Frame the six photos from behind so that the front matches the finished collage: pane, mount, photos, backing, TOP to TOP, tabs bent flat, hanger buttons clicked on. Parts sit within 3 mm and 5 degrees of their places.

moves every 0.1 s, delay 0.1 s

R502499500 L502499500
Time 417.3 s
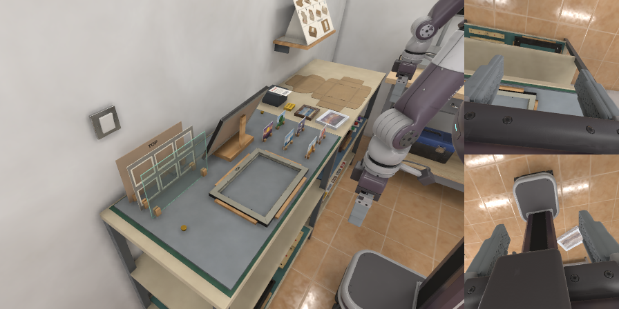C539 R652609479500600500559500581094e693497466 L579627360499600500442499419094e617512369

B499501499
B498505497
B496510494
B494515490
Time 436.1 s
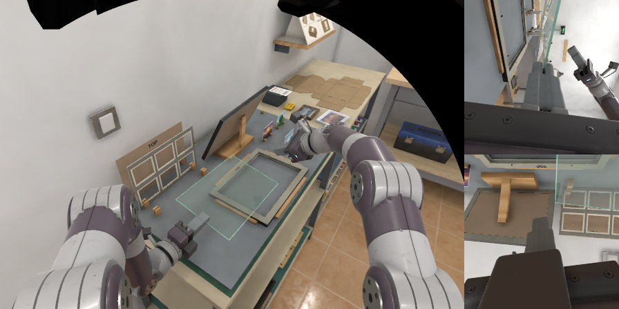C539 R538632426447563557443523421000e562576326 L484653377558507581515401498002e450582317

L532505537492500494500
L531505540495501499500
L530505542498501501500
L530505542499500501500
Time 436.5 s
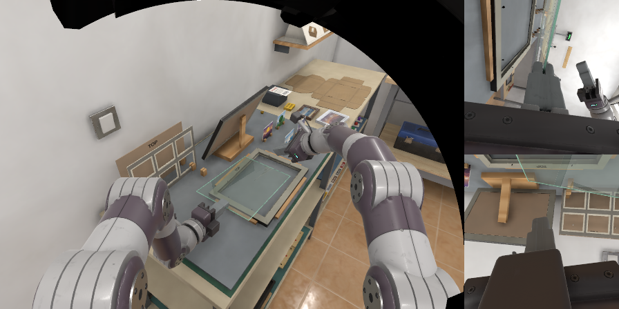C539 R538632426447562557443523421000e562576326 L498657394558515580508401512002e462583324

L529505542500500501500
L525504536
L517502525
L509499513
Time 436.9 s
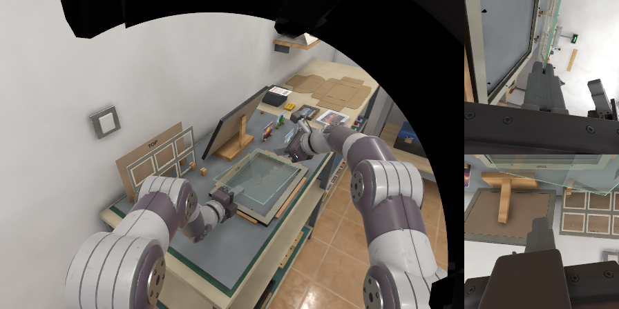C539 R538632426447562557443523421000e562576326 L510661411557518580510402515002e470589330

L503497504
hold
hold
hold
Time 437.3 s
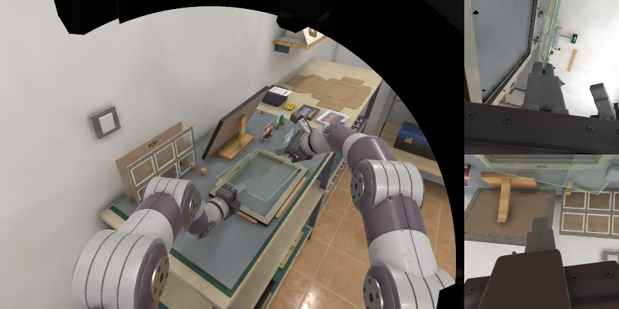C539 R538632426447562557443523421000e562576326 L511661413558518580510402514002e472591332

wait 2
L499497500
hold
L499497499
hold
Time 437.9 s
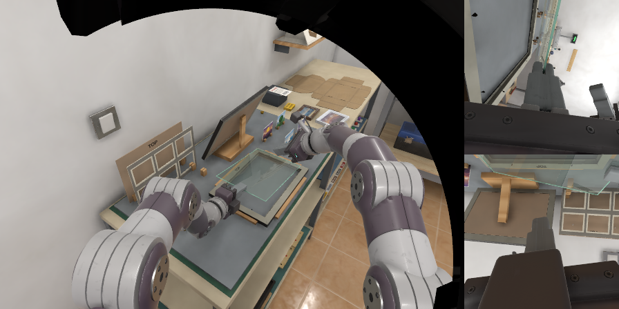C539 R538632426447562557443523421000e562576326 L511661414558518580510402514002e471591332

hold
L501503500502500500500
L502508501503500501500
L503511502503500501500
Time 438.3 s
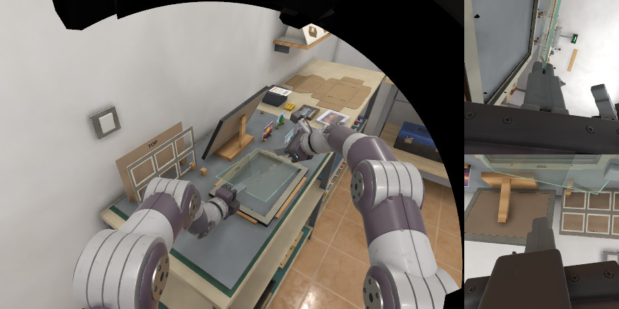C539 R538632426447562557443523421000e562576326 L511662414557518580511402513002e471592332

L502511502
L501508500502500500500
L500505498
L500501498
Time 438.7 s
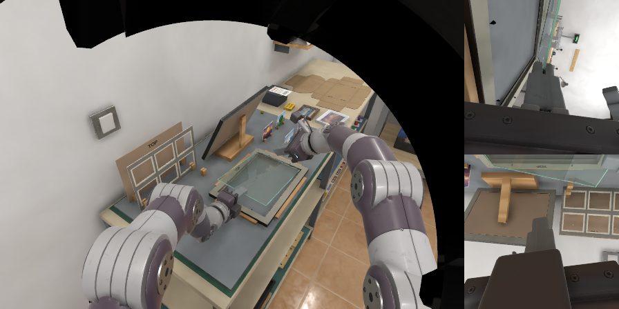C539 R538632426447562557443523421000e562576326 L512667415557517580513402512002e472598334

hold
L500498500501501499500
hold
hold
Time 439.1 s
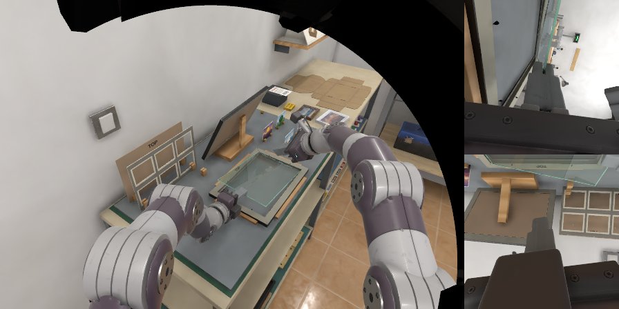C539 R538632426447562557443523421000e562576326 L512668415558517580513402512002e472598334

L501498499
L501497499502501499500
hold
L500498499501501499500
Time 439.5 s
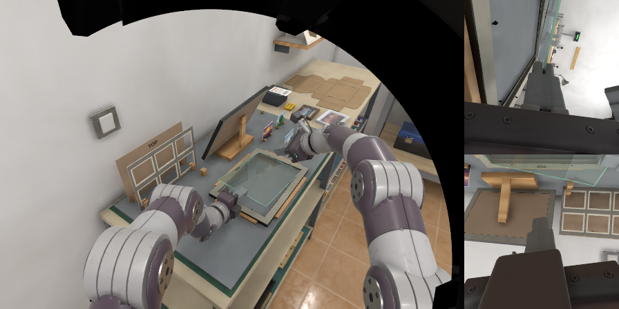C539 R538632426446562557443523421000e562576326 L512667415559517579513402512002e472598334

hold
L500499499
L501500499501500498500
L501501499500500497500
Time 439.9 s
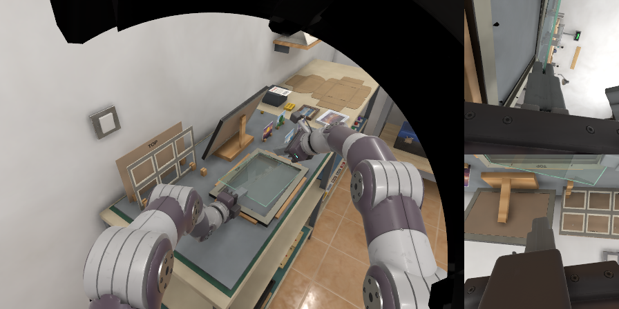C539 R538632426447562557443523421000e562576326 L512668415559517579512402512002e472599334

L500502499
L500502499500501498500
L500501499500501498500
L501500499500500499500
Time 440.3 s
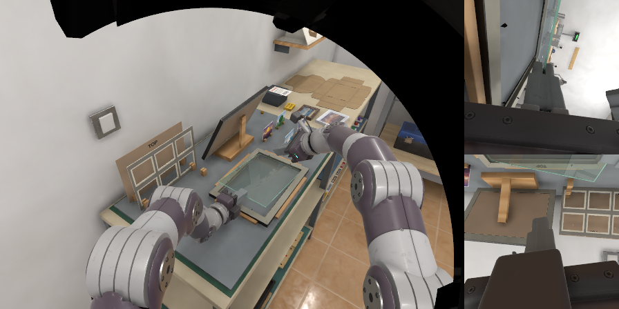C539 R538632426447562557443523421000e562576326 L512670416559517579510401514002e472600335

hold
L501498499
L501498500501499500500
hold
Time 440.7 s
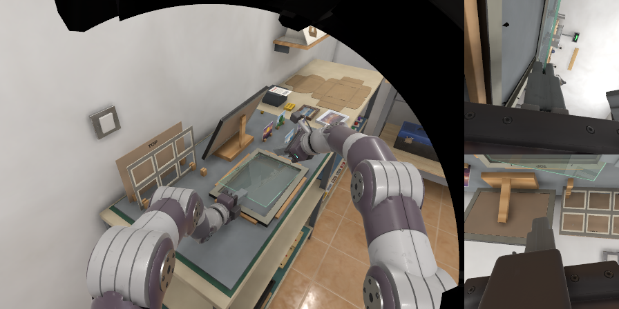C539 R538632426447562557443523421000e562576326 L513670416559517579510401514002e472601335

hold
hold
L501499500497500502539
L502500501495500505500
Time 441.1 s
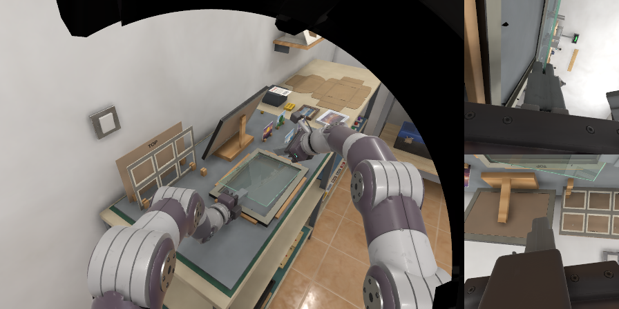C539 R538632426447562557443523421000e562576326 L513669416558519579510402516004e473600335

L502503500491500508500
L502503500488500509500
L502503500486500510500
L501503500485500511500
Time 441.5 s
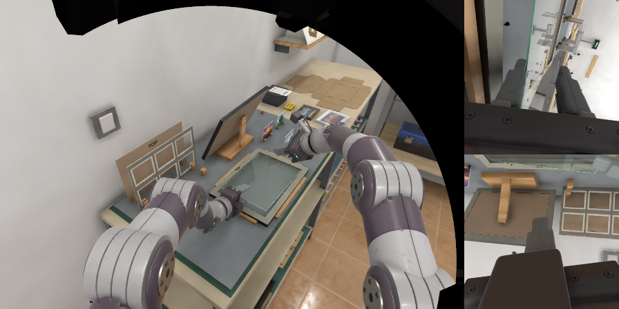C539 R538632426447562557443523421000e562576326 L514671417555536576521407529041e474594334

L501502499485500511500
L500503499485500510500
L500503498485500510500
L500503498485500510500
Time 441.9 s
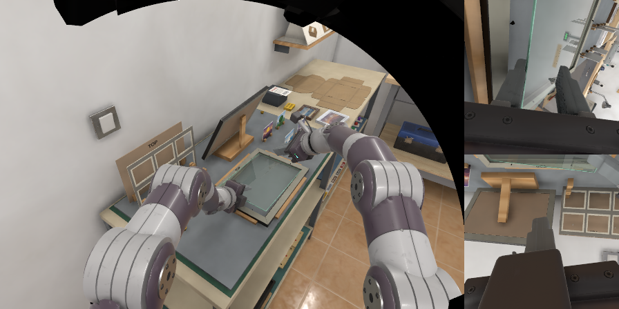C539 R538632426447562557443523421000e562576326 L514674417546563563537422551041e476585336

L500502498486500510500
L499501498488500509500
L499501497491500507500
L498501496494500504500
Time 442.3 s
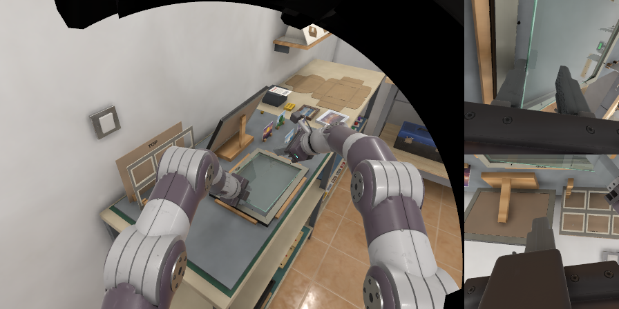C539 R538632426447562557443523421000e562576326 L513674416536578551545437563041e479580339

L497500495497500502500
L495499493
L495498492
L495500491
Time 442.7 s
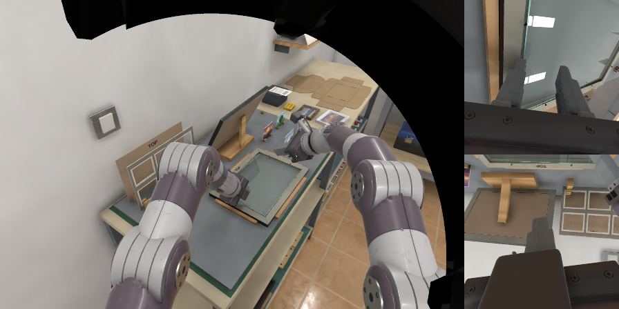C539 R538632426446562557443523421000e562576326 L511675414534581548547441566041e479578340

L495499490
L494497488
L490489485
L487481481501501500500
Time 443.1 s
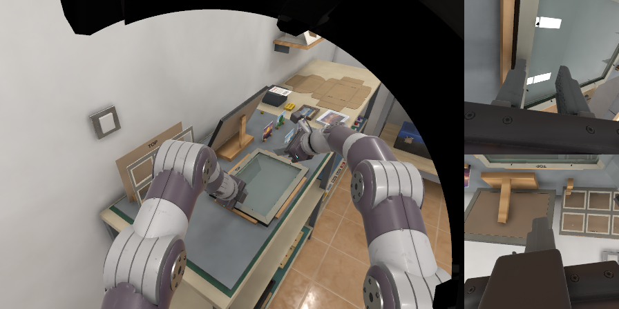C539 R538632426446562557443523421000e562576326 L509674411534581548547441566041e478576338

L485478478504503502500
L483480477508504505500
Re500502501 L478482476513507507500e488486472
L473484475516509509500
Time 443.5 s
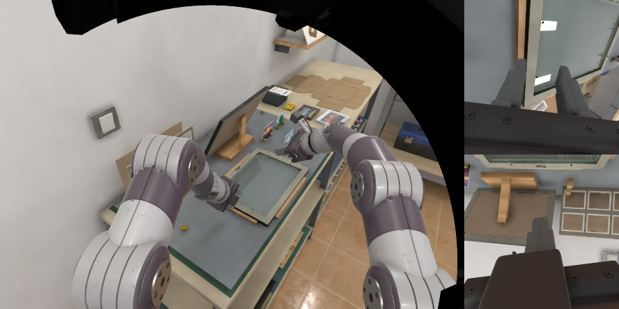C539 R538632426446562557443523421000e562576326 L502665402533578554553438558041e474567330

L467487475520511511500
L461489475525513513500
L457490476527514515500
L457492479528514515500
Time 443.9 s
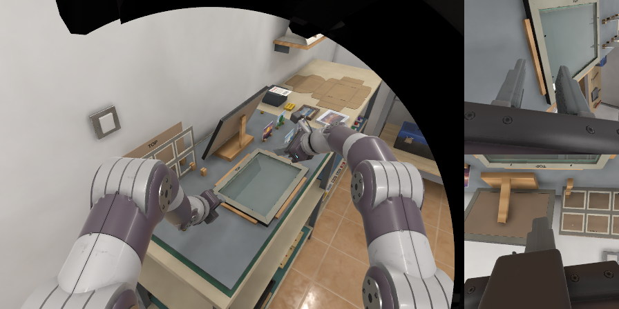C539 R538632426446562557443523421000e562576326 L487659392532562572571434525041e466565314

L458494483528514515500
L457496485528514515500
L456497488528514514500
L454498490528515514500
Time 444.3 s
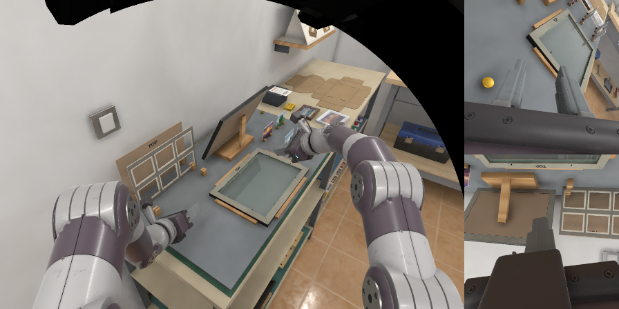C539 R538632426446562557443523421000e562577326 L468657385538537585585450484041e454571308

L452499493528514514500
L449501497527514514500
L448504503524512512500
L450505510520510510500
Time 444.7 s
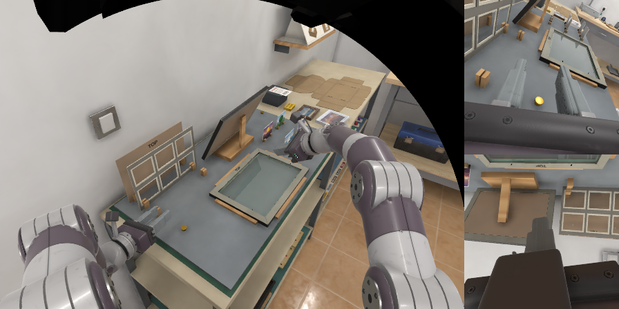C539 R538632426447562557443523421000e562576326 L443658384553508585585486449041e430591310

L460505512514507507500
L474504510508504504500
L487501506504501502500
hold
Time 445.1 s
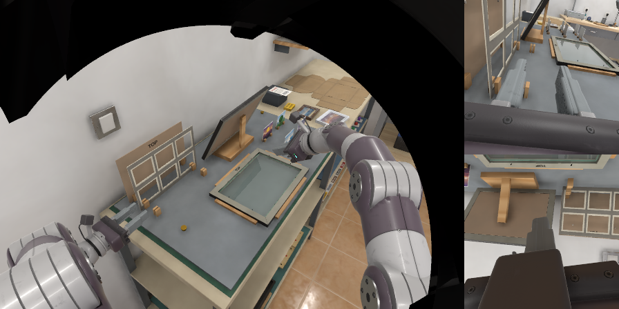C539 R537632426447563557443523421000e562576326 L431660388559500581581500441041e422602312

hold
hold
L501499500
hold
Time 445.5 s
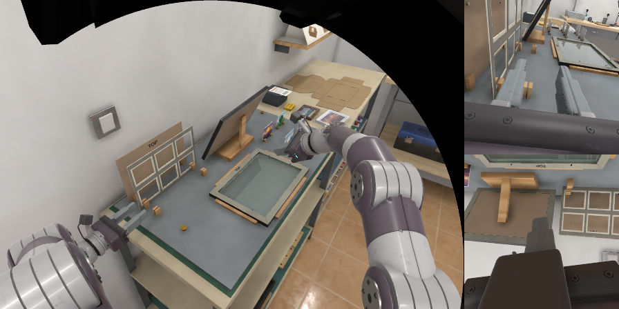C539 R538632426447563557443523421000e562576326 L430660388559500581581500441041e421603312

hold
L502499499
hold
hold
L500499500500500500516
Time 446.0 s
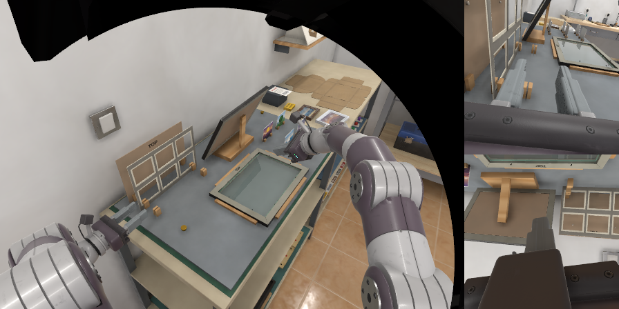C539 R538632426447563557443523421000e562576326 L431660388558500581581500442041e422603313

L495499504
L489499509
L480499516
L474499522
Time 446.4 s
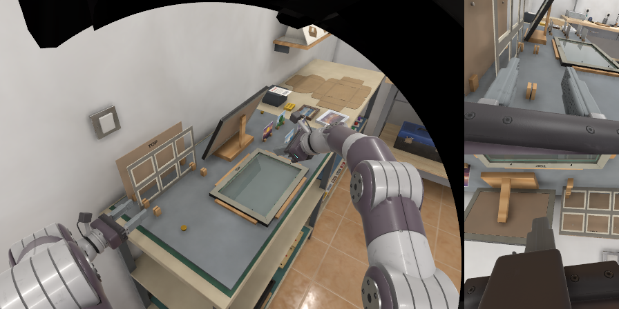C539 R538632426447563557443523421000e562576326 L428660391559500581581500441057e420604314

L478500526
L487499527
L500498525
L509498521
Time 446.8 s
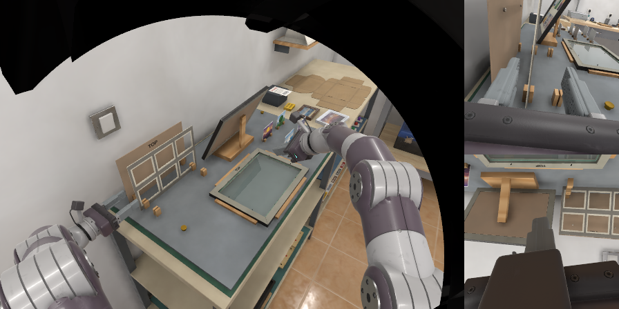C539 R537632426447563557443523421000e562576326 L419660402559500581581500441057e417611319

L512499516
L510498512
L506499506
hold
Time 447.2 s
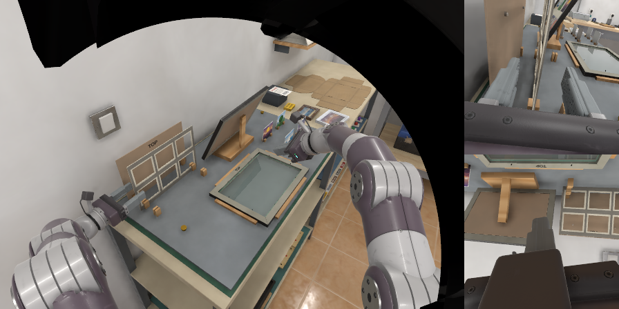C539 R538632426447563557443523421000e562576326 L423660410559500581581500441057e419613323

L501498499500500500500
hold
L502499499500500500460
L501499499500500500460
L501499499500500500460
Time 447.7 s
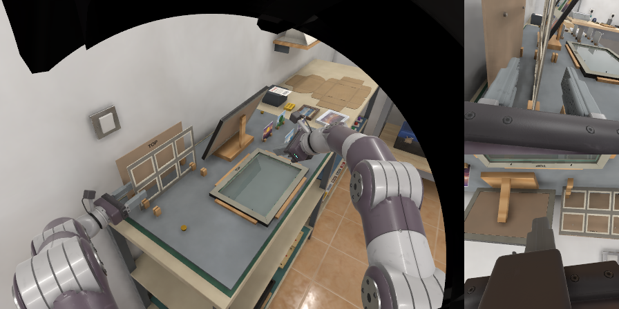C539 R538632426447563557443523421000e562576326 L423660410559500581581500441048e420614323

L500498499500500500482
hold
hold
L501497499
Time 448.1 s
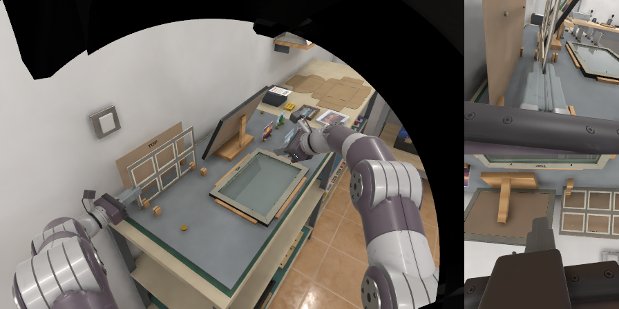C539 R538632426447563557443523421000e562576326 L423660411559500581581500441003e420614323

L501492499
L501485498
L499479495
L495476490
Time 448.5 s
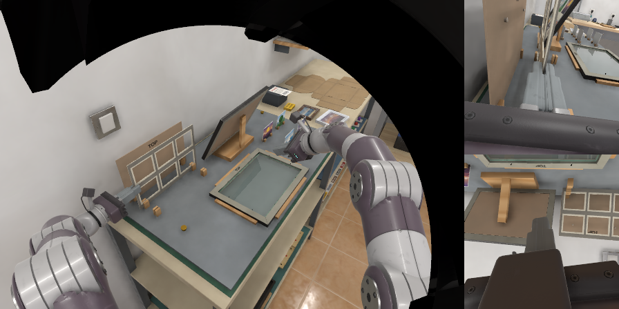C539 R538632426447563557443523421000e562576326 L423657411558500581581500442003e420611323

L490478482
L486482477
L486485479
L490489484
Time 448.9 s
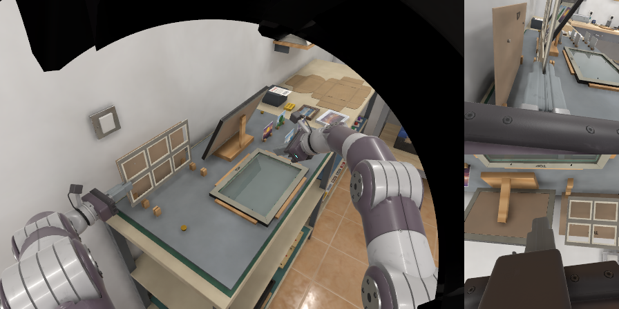C539 R538632426446563557443523421000e562576326 L419649404558501581581500442003e418603318

L495494491
hold
hold
hold
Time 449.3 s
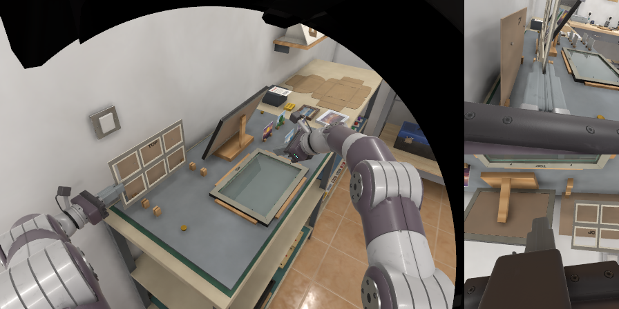C539 R538632426447563557443523421000e562576326 L416646400559500581581500441003e417600316

hold
hold
L501498498
L501498497
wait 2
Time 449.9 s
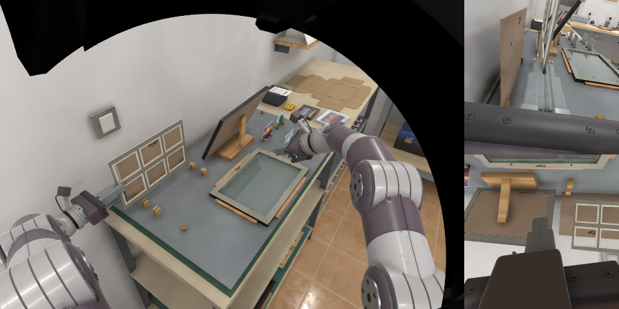C539 R538632426447563557443523421000e562576326 L416646400559500581581500441003e417600315

hold
L507498494
L516498488
L528497480500500499500
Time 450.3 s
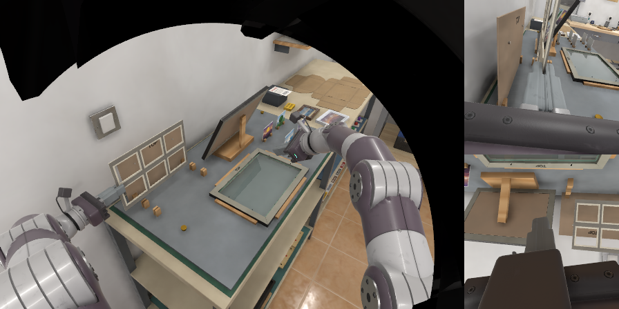C539 R538632426447563557443523421000e562576326 L419646397558500581581500442003e418598314

L538497473499501497500
L543497470496501494500
L545498469493501490500
L545499470491501486500
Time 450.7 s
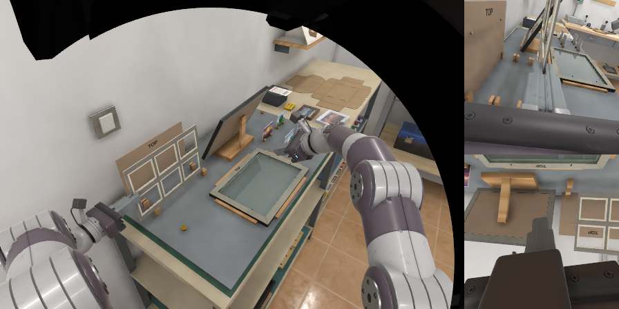C539 R538632426446563557443523421000e562576326 L433646387558500582581492443003e425591310

L544500472489501483500
L540501476487501481500
L537502480486502480500
Re501501501 L533503484486501479500e508494507
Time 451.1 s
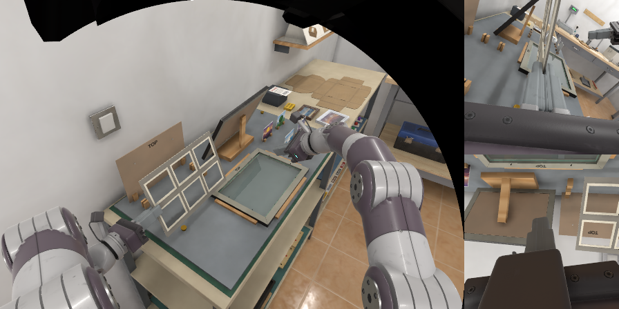C539 R538632426447563557443523421000e562577326 L451647376558500582575461447003e433584306

L530503487486501479500
L527503490486501480500
L526503492486500480500
L525503495486500481500
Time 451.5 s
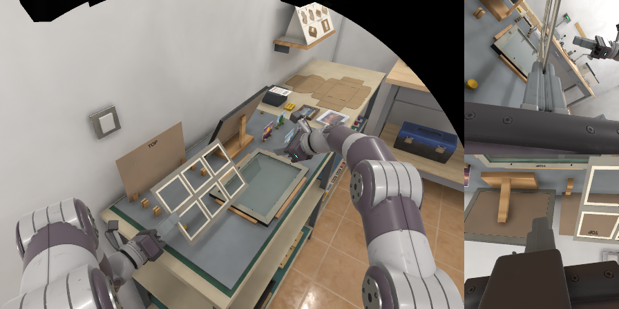C539 R538632426447563557443523421000e562576326 L465649371558500581555427461003e439582309

L524503498486500481500
L524504501485500481500
L524504503485500481500
L524504508485499482500
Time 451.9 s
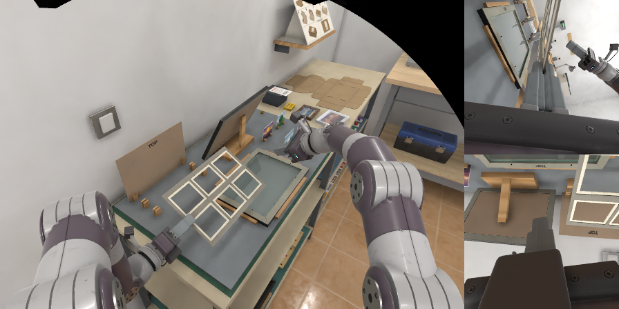C539 R538632426447563557443523421000e562576326 L474650372558502581535409478003e443582312

L526504513484499483500
L529505519484499485500
L531506526486499488500
L531507533489499494500
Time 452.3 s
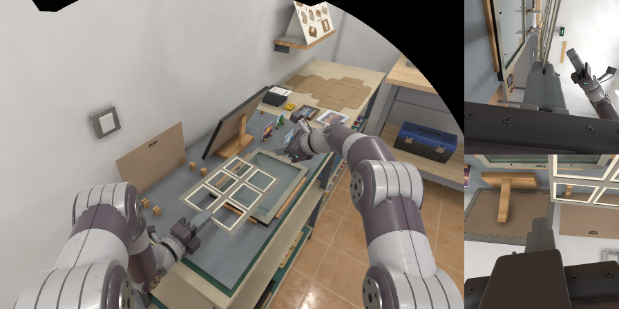C539 R538632426447562557443523421000e562576326 L486653379558508581511401501003e452581318

L531506538493499499500
L531506541496500501500
L530506542497500502500
L528506541498500502500
